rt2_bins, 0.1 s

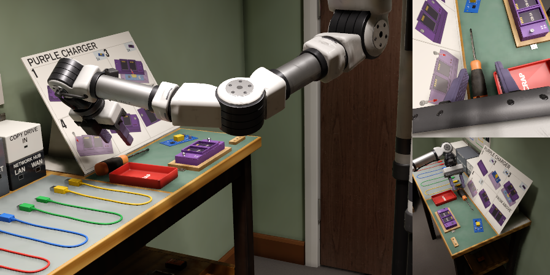R 775 82 79, -21 -62 -76, -95 32 0, 50. Camera 292 1515 518, 18 -94 -29, -98 -18 -5

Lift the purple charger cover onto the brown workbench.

0 111 119 129 145 122 127 79
